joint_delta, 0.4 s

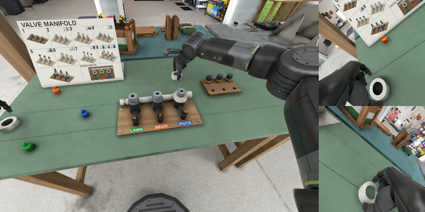R joints 108 26 -108 64 -99 52 -139, 705 -162 49, 0 0 -100, 100 8 0, 33, tips 15 13 124, 15 80 125, 6 43 68, -9 40 61, -21 39 55. L joints 89 90 -81 91 84 -55 9, 478 559 44, 0 0 -100, -99 -10 0, 49, tips 15 -3 124, 15 -90 125, 7 -43 74, -10 -40 66, -22 -39 60. Torso joints 209. Base. Head -6 41. Camera 140 -6 442, 66 -8 -75, -10 -100 1

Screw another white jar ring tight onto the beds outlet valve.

R565563539674544532425485t501516498i501485498m500500497r499500497l500501497 L499499499499500501500500t500500500i500500500m500500500r500500500l500500500 B500500500
